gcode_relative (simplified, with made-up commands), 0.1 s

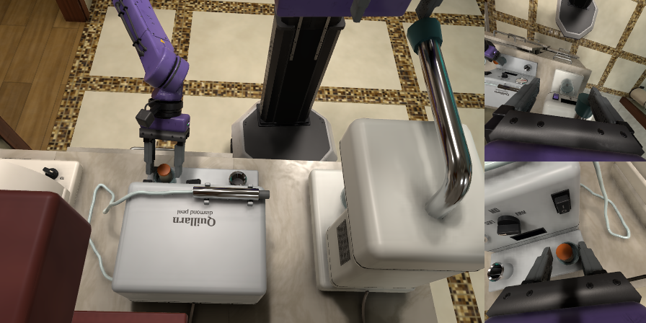R 504 -444 74, 67 -10 -73, -17 -99 -2, 52. L 420 -60 420, 0 0 -100, 0 100 0, 94. Camera 856 -333 784, -46 8 -89, 6 100 5

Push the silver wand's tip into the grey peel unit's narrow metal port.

T1 G91 G1 X-3.3 Y0.2 Z4.2
